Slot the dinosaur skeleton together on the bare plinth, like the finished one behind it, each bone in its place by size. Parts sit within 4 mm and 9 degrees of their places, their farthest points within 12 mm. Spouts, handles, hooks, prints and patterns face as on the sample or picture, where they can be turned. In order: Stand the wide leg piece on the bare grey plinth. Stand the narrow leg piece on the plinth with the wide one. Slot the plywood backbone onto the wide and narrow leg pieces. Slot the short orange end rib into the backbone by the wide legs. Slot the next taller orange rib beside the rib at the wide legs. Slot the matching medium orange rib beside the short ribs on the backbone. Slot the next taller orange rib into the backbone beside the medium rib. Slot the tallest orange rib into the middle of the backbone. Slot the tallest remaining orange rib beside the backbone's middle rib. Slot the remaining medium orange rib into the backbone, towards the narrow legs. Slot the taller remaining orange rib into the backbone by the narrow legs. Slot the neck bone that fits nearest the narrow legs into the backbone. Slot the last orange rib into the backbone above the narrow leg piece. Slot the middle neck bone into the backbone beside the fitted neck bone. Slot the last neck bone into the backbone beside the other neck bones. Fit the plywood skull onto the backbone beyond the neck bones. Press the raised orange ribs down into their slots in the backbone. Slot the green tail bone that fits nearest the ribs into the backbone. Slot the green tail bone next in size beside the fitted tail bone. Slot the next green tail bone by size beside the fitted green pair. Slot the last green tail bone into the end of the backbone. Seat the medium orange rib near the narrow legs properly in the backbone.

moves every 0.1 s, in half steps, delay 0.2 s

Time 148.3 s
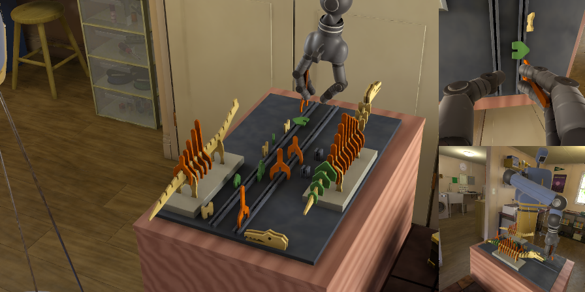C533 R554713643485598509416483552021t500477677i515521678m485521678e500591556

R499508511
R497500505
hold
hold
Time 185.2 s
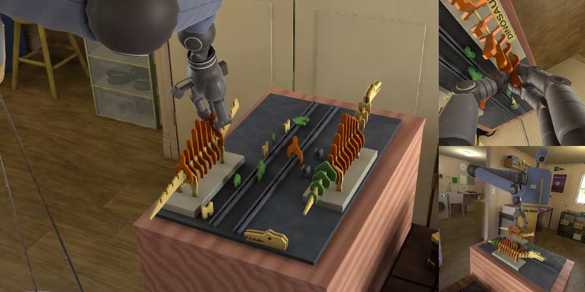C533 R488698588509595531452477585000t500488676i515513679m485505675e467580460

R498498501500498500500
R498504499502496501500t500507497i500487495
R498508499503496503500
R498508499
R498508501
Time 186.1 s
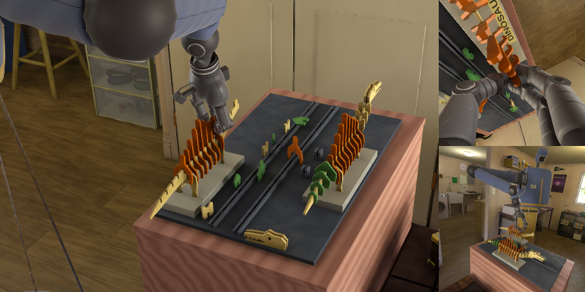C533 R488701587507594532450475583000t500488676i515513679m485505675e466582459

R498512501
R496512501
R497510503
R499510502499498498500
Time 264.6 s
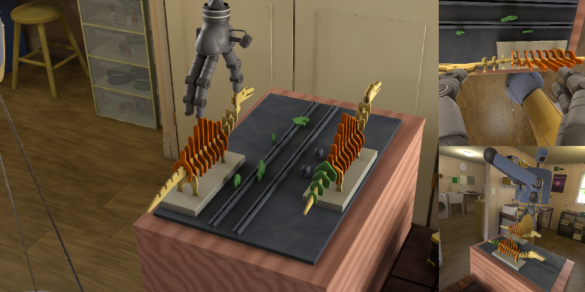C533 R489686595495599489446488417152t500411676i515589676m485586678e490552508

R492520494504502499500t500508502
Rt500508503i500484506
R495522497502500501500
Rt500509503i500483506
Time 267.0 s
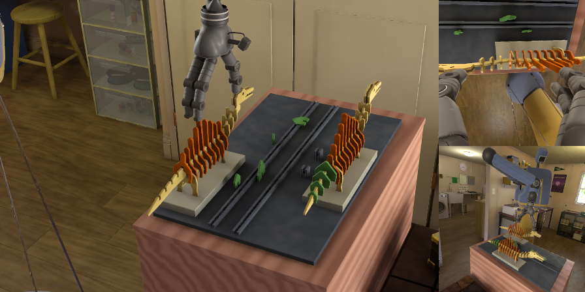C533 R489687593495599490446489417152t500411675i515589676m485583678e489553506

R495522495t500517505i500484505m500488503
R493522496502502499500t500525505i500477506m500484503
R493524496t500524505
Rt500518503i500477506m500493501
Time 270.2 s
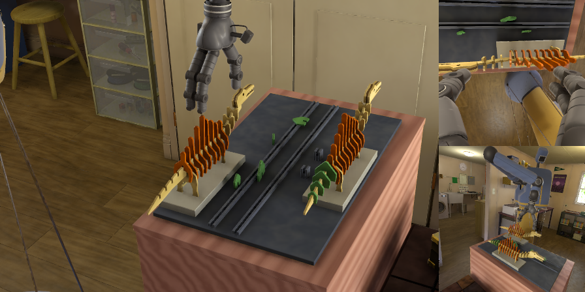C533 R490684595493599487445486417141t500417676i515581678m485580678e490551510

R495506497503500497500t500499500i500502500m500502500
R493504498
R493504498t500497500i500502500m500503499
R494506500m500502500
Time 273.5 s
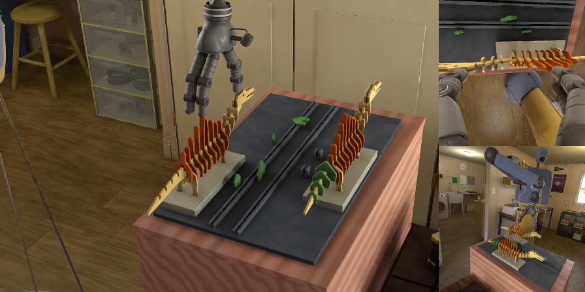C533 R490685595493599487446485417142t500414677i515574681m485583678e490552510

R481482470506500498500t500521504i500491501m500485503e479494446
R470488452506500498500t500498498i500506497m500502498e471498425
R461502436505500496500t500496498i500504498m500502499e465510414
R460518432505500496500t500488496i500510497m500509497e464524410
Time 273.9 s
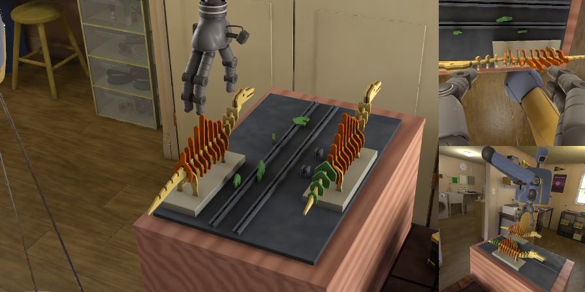C533 R486682588495599490446489417119t500430680i515571681m485572681e486550499

R468534447506500498500t500494498e472534429
R478544467
R490538486m500501500
R496524499
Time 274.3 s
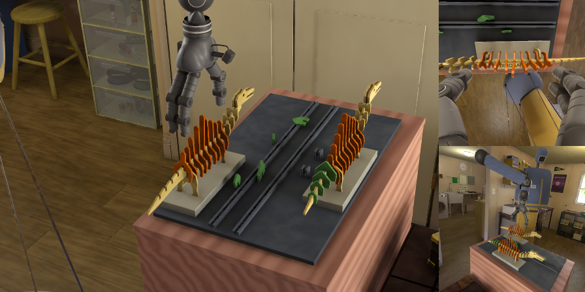C533 R480689577496600494446493416139t500418677i515580678m485580678e481556485

R499510502
R496500501
hold
hold
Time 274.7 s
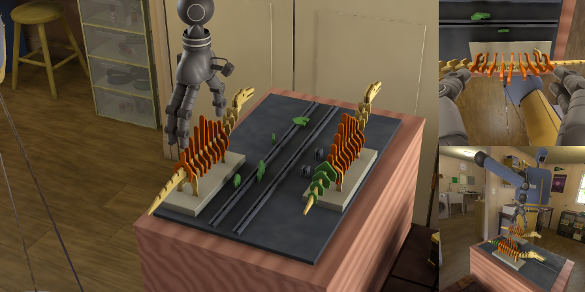C533 R480693576496600494446493416141t500417676i515580678m485581678e481558485

R498506501503500497500
R498514499505502495500
R496514499505502496500
R496510501
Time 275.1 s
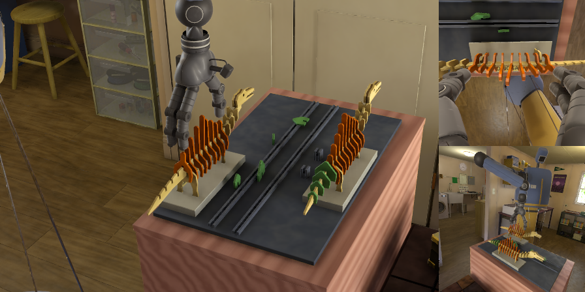C533 R479694576498600496445496417141t500417676i515581678m485581678e480560483

R496508501501500498500
R496510501501500498500
R496510501504500499500i500498501
R498512499504500499500
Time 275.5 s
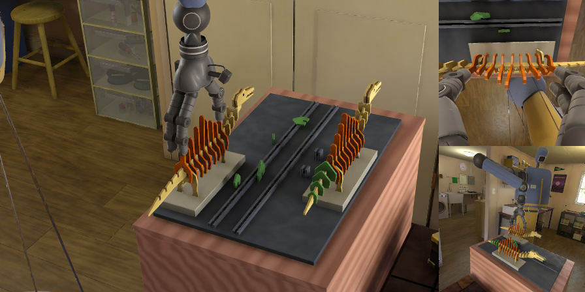C533 R479696576499600497445497417142t500417676i515583677m485581678e480562482

R498514499
R496514499504502499500t500502501i500495502
Rt500504502
R496510499500500500500t500505502i500494502
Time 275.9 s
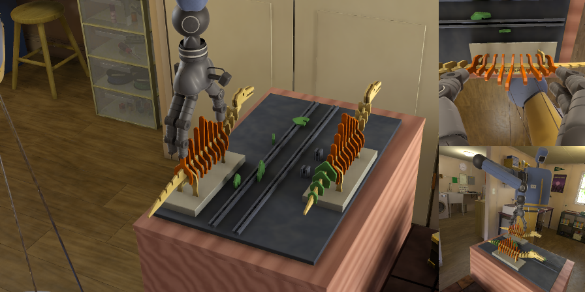C533 R479697576500600500445500417145t500415675i515584677m485581678e479563480

Rt500506502i500494502
Ri500493502
Rt500507502
Ri500494502
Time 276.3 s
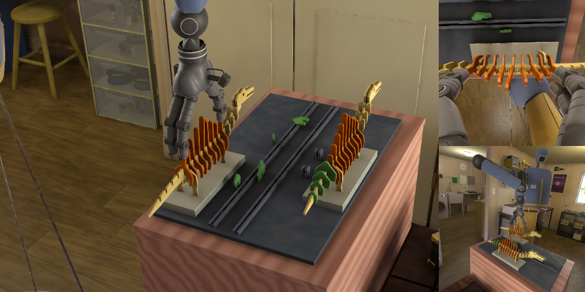C533 R479698576501600500445501417144t500415676i515582678m485581678e479563479

Rt500508503i500494502
hold
R494508500t500508503
Rt500507502
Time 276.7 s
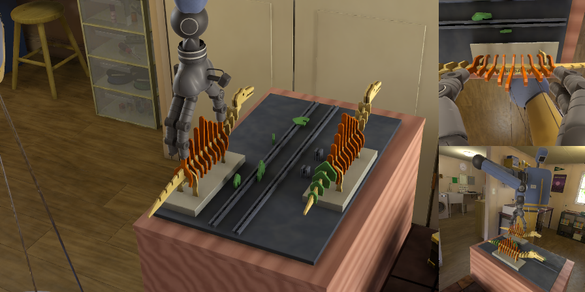C533 R479698576501600500445501417141t500417677i515580678m485581678e479563479

hold
hold
Rt500501500i500497501
hold
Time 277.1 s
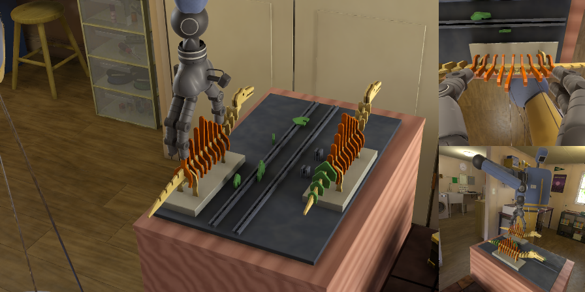C533 R479698576500600500445500417136t500422678i515579678m485581678e479563480

R496508501502500499500t500499500i500498501
R496508499504500499500t500499500
R493510498506500498500t500498499i500499501
R493512496t500498499
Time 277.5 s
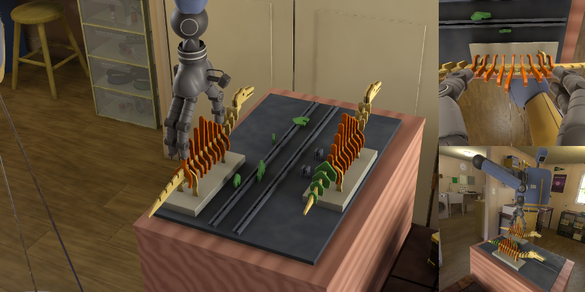C533 R479698575501600500445501417136t500421678i515579678m485581678e478564479

R493510496t500498499i500499501
R493512498
R493512498500500500500
Ri500498501
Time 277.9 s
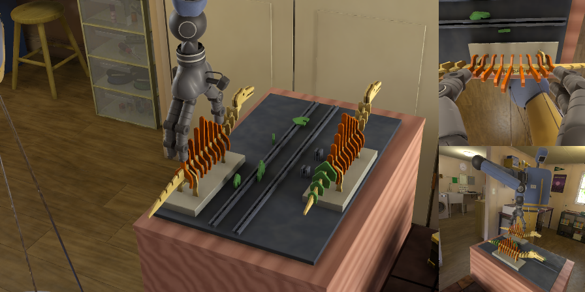C533 R479699575501600501445501417140t500418676i515581678m485581678e478565477

R494512500501500502500
R494514500499500502500
Rt500501501
hold
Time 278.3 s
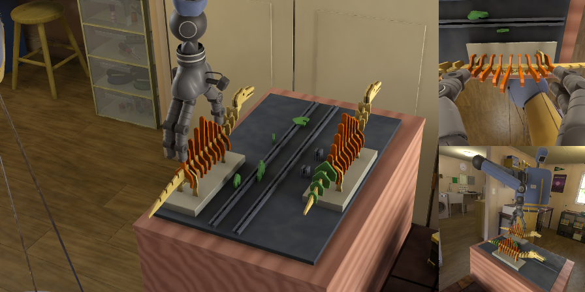C533 R478699574500600499445499416141t500417676i515580678m485581678e479564479

Ri500500501
Rt500503501
R496512499
R495512497t500503502
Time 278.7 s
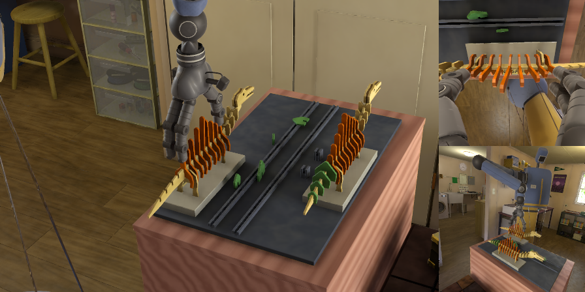C533 R478699574500600499445499416142t500416676i515582678m485581678e479564479

R493512498t500504502i500496501e497504497
R493510496i500495501e499504496
R493510496t500506502i500494501e502504499
R495510497t500507502e504506507
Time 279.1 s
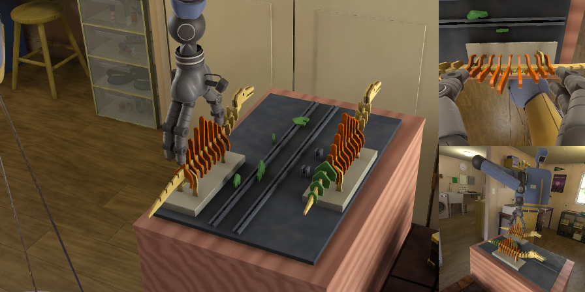C533 R478700574501600501445502417145t500414676i515582678m485581678e477565477

Rt500508502
Rt500509502
R496506499t500509503i500497500
Rt500509503
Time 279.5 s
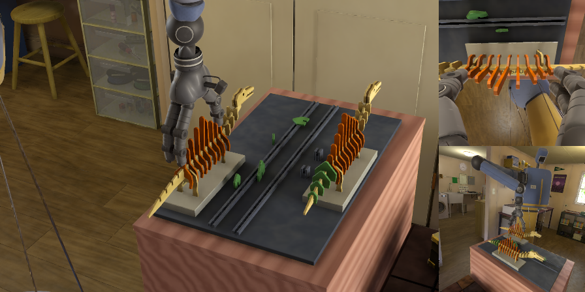C533 R478700573502600502445503416143t500415676i515581678m485581678e477565476

R496504501
R497500505490500507500
R500496506488500508500t500507502
R500494508488500508500
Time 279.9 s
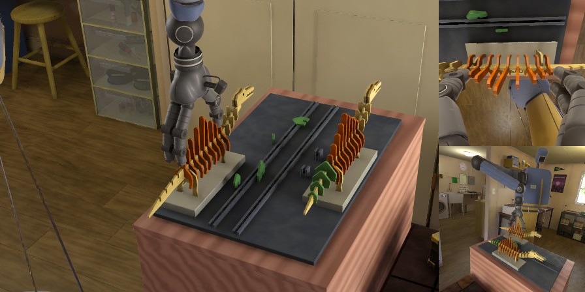C533 R478699573501600501445501417140t500418677i515580678m485581678e477564477

R500496508490500507500
R498500509491500505500t500504501i500501500
R498500507496500501500t500502500i500502500
R499498504500500500500t500499500i500502500
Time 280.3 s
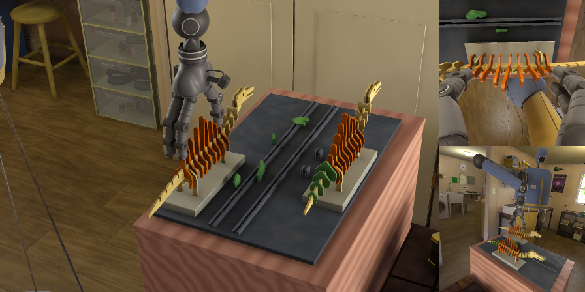C533 R478698575498600497445496417134t500423678i515578678m485581678e480562482

R499496504504500499500
R500494508507500496500t500497499
R500496506509500495500t500496499
R499500502507500496500
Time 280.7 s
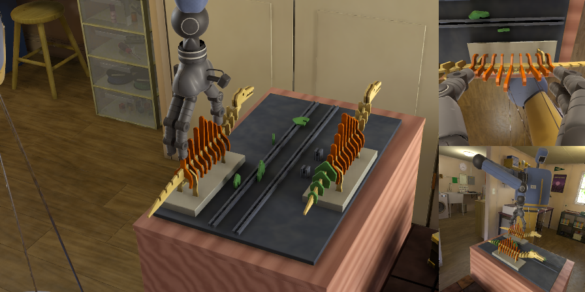C533 R479698576500600501445501417136t500422678i515580678m485581678e479563479

R496502499505500496500t500497499
R496504499
R496500499504500499500
R495494497502500499500
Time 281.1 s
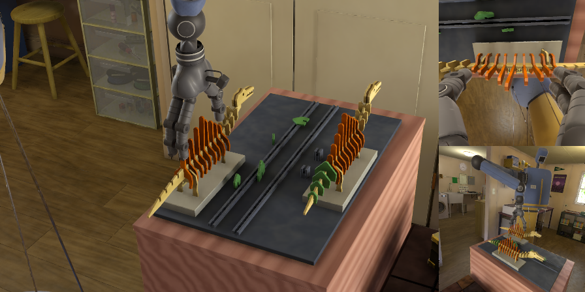C533 R479698576502600504445505417140t500418677i515581678m485581678e477564476

R493480496500500500500
R492462494498500501500e489478489
R488450487496500501500e484470482
R480446472495500504500e475472472
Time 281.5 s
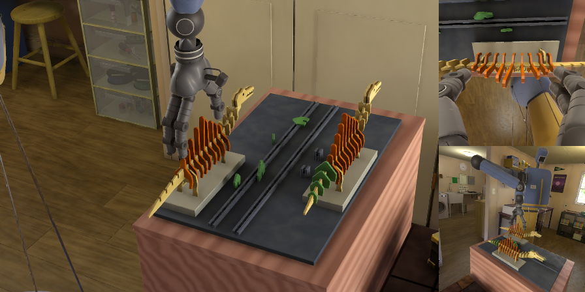C533 R478694575502600504445504417140t500418677i515581678m485581678e475562474

R475458461495500504500e468482461
R471472454495500504500e465492458
R477488461
R482500474
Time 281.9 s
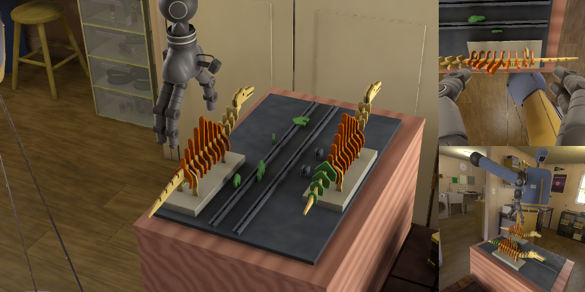C533 R474685566500600500445500417140t500418677i515580678m485580678e469557467

R487504485
R491502490498500501500
R492498492
R492498494
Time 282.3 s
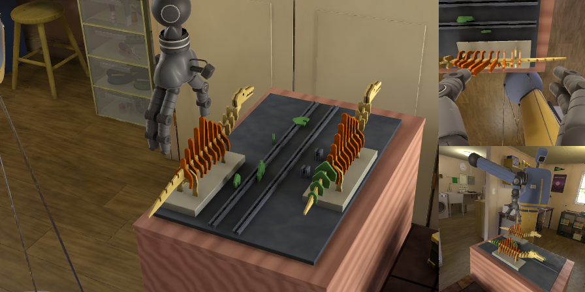C533 R471686561499600500445500417140t500418676i515580678m485580678e466558463

R495492497
R499486502
R500486506
hold
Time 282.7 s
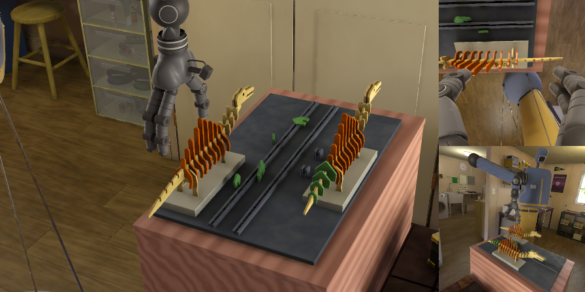C533 R471684560500600500445500417140t500418676i515580678m485580678e465558462

R497496503
hold
hold
R503498503501500502500
R512498507501500504500t500502500i500499500m500499500
